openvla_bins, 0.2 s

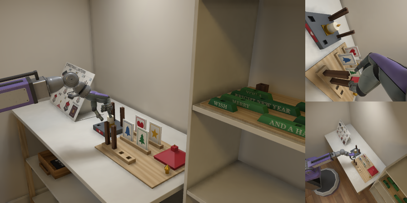R -217 71 1309, 37 92 -10, 74 -23 63, 15, tips 15 24 122, 15 71 123, 7 36 86, -9 32 79, -18 32 70. Base. Camera 1494, 1 -94 -35

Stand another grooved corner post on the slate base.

128 140 133 128 129 130 41 128 128 128 128 128 128 128 128 128 128 128 128 128 128 128 128 128 128
